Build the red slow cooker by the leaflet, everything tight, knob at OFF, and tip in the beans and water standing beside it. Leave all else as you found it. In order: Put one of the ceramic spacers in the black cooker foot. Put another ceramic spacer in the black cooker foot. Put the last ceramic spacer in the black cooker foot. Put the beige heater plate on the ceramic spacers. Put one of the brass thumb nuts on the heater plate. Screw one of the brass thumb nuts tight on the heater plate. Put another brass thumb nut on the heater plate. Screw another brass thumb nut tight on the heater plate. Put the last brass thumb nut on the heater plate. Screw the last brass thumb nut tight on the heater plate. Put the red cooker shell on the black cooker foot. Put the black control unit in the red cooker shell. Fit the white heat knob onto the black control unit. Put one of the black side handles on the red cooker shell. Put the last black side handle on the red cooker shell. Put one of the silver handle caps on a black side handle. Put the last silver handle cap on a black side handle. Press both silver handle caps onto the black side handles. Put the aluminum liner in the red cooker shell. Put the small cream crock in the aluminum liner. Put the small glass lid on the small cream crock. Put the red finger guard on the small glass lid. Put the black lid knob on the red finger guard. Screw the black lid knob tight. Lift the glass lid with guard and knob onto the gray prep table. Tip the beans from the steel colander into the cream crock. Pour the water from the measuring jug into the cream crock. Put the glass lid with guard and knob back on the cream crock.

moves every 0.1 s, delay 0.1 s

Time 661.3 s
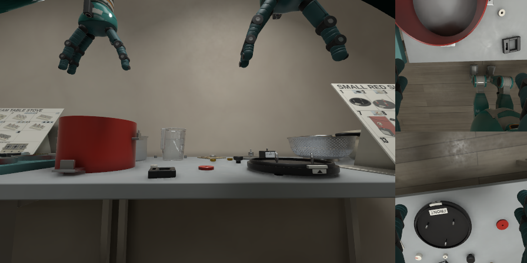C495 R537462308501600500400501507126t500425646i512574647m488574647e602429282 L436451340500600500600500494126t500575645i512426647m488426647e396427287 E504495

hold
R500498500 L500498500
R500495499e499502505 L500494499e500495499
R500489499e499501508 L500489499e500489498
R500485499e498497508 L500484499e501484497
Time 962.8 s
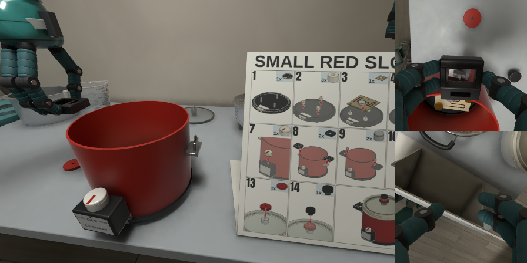C529 R579492322500600500590500544040t500471646i512528647m488528647e624450263 L434522320500600501503499600047t500533646i512468647m488468647e399433261 E492529

Lm500501500
Lt500498499
hold
L501503500500502500500
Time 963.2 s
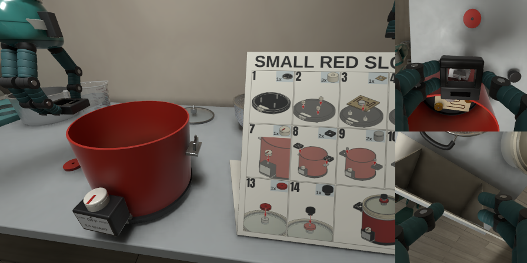C529 R579492322500600500590500544040t500471646i512528647m488528647e624450264 L434522320500600501503499600048t500533646i512468647m488468647e399433261 E492529

L502509501500507498500t500499500
L503513502500511497500t500498500
L502514502501511497500e499507503
L502512501501509498500
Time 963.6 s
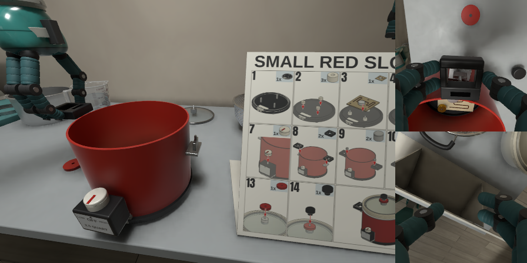C529 R579492322500600500590500544040t500471646i512528647m488528647e624450264 L435526321503600501514499599048t500533646i512468647m488468647e399436262 E492529

L502509500
L501507500
L500506500
L500506500
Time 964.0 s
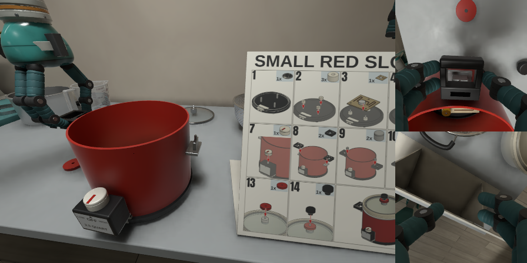C529 R579492322500600500590500544040t500471646i512528647m488528647e624449264 L436530321504600501520498598048t500533646i512468647m488468647e399437263 E492529

L500506500t500499500
L500507500
L500508500
L500508500i500501500
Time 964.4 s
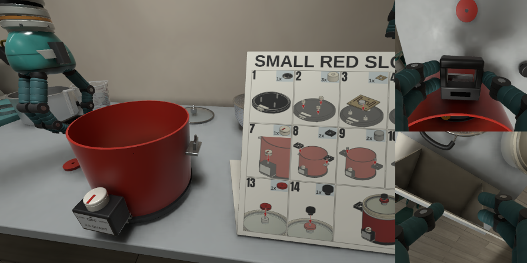C529 R579492322500600500590500544040t500471646i512528647m488528647e624449264 L436532321504600501520498598048t500533646i512468647m488468647e399438264 E492529

L500509500
L500508500
hold
hold
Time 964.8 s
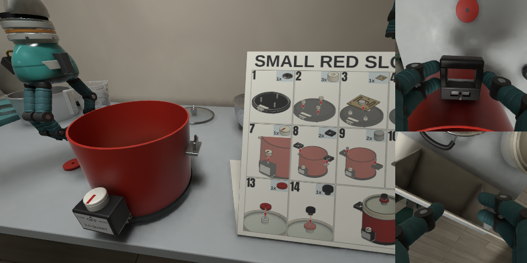C529 R579492322500600500590500544040t500471646i512528647m488528647e624449264 L436536321504600501520498598048t500533646i512468647m488468647e399440265 E492529

L500500500
hold
Lt500499500m500501500
Lt500499500i500501500m500501500
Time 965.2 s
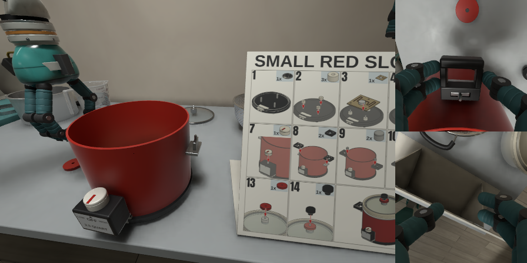C529 R579492322500600500590500544040t500471646i512528647m488528647e624449264 L436536321504600501520498598048t500533646i512468647m488468647e399440265 E492529

Lt500501500i500498500m500499500
Lt500503500i500497500m500497500
Lt500505500i500495500m500495500
Lt500505500i500495500m500494500
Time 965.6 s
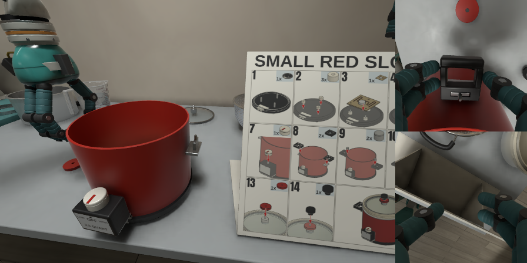C529 R579492322500600500590500544040t500471646i512528647m488528647e624449264 L436536321504600501520498598053t500536646i512465647m488466647e399440265 E492529

Lm500496500
hold
hold
hold
L500493500
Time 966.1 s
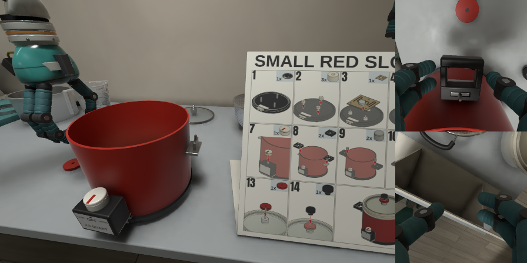C529 R579492322500600500590500544040t500471646i512528647m488528647e624449264 L436536321504600501520498598060t500539646i512462647m488462647e399440265 E492529

L500485500
L500476500
L500471500
L500469500
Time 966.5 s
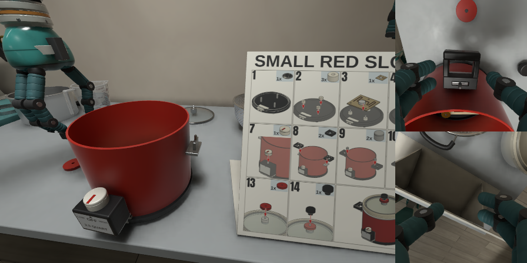C529 R579492322500600500590500544040t500471646i512528647m488528647e624449264 L436529321504600502520498598060t500539646i512462647m488462647e399438263 E492529

L500471500t500502500i500498500m500498500
L500477500
L500485500
L500492500
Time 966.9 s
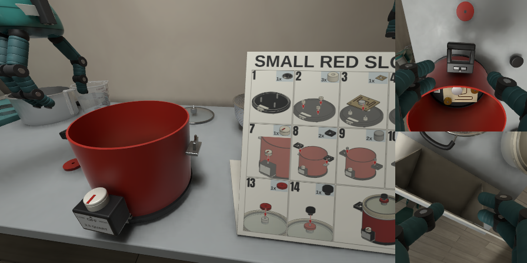C529 R579492322500600500590500544040t500471646i512528647m488528647e624449264 L436518321504600502520498598063t500540646i512461647m488461647e398432260 E492529

hold
hold
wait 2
B500502498
B500505495
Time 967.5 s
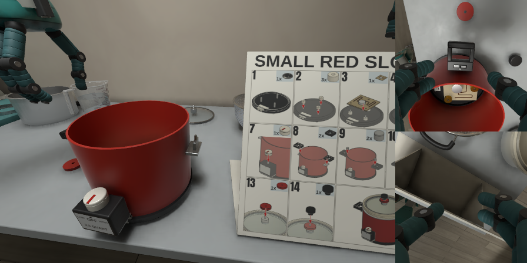C529 R579492322500600500590500544040t500471646i512528647m488528647e624449264 L436516321504600502520498598063t500541646i512460647m488461647e398432259 E492529

B500508492
B499510489
L499500500 B499512487
B499514484
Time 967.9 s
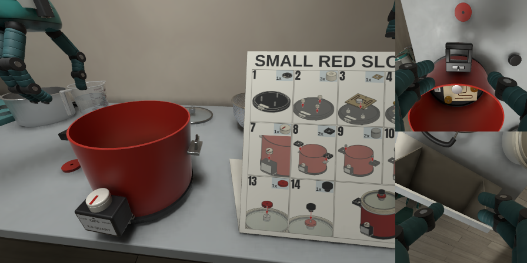C529 R579492322500600500590500544040t500471646i512528647m488528647e624449264 L436516321504600501520498598063t500541646i512460647m488461647e398432259 E492529

B500517482
B500520479
B499522477
B499523475
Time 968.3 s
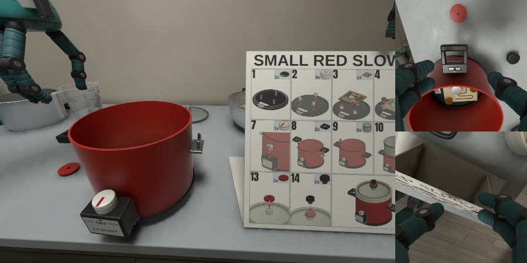C529 R579492322500600500590500544040t500471646i512528647m488528647e625449265 L436516321504600501520498598063t500541646i512460647m488461647e398432259 E492529

B499525473
B499527471
B499529469
B499531467
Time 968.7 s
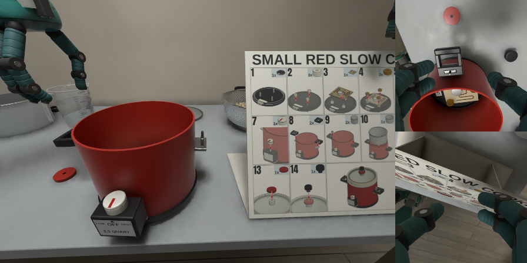C529 R579492322500600500590500544040t500471646i512528647m488528647e625449265 L436516321504600501520498598063t500541646i512460647m488461647e398432259 E492529

B499533464
B499535463
B499536462
B499536461
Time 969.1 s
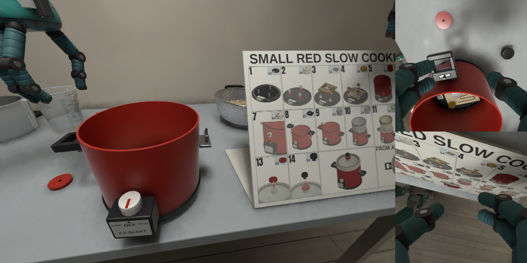C529 R579492322500600500590500544040t500471646i512528647m488528647e625449266 L436516321504600501520498598063t500541646i512460647m488461647e399432259 E492529

B500537460
B500538459
B499540458
B499540457
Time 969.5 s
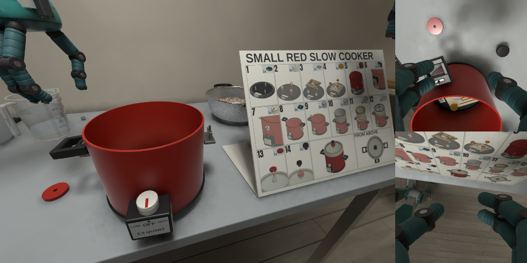C529 R579492322500600500590500544040t500471646i512528647m488528647e625449266 L436516321504600501520498598063t500541646i512460647m488461647e399432258 E492529

B499541456
B499541457
B499541457
B499540457
